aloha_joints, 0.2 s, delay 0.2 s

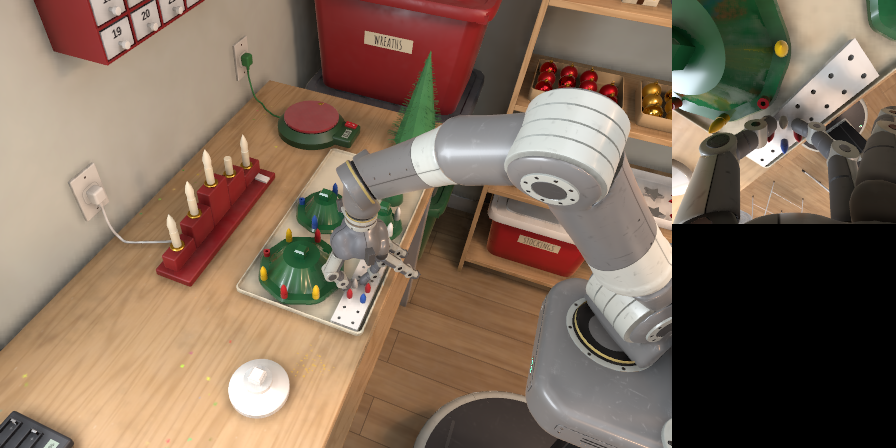R joints -40 34 -51 118 24 53 90, 525 -14 42, 0 0 -100, -74 -67 0, 18, tips 0 -22 176, 30 122 159, 0 20 178, -30 122 159. Torso joints 743. Camera 322 626 896, 26 -65 -72, -92 -40 3
[-0.705, 0.601, -0.885, 2.062, 0.420, 0.923, 1.578, 0.12, 0.000, -0.022, 0.176, 0.030, 0.122, 0.159, 0.000, 0.020, 0.178, -0.030, 0.122, 0.159, 0.743]

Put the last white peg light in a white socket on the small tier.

[-0.702, 0.599, -0.884, 2.062, 0.421, 0.920, 1.572, 0.08, 0.000, -0.018, 0.176, 0.030, 0.124, 0.157, 0.000, 0.017, 0.178, -0.030, 0.125, 0.157, 0.743]
